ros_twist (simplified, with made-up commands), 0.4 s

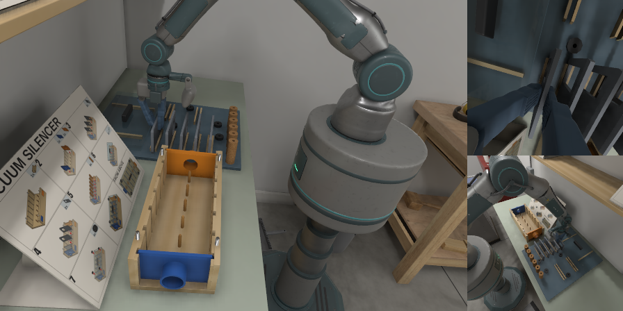R 635 -28 81, 0 -1 -100, -99 -12 0, 8. Base. Camera 353 820 621, 2 -81 -58, -98 -12 14

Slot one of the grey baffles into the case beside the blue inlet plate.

twist: {linear: {x: -0.004, y: 0.006, z: 0.157}, angular: {x: 0.01, y: 0.00, z: -0.02}}
gripper: {position: 0.000}
cmd_vel: {linear: {x: 0.000, y: 0.000}, angular: {z: 0.000}}
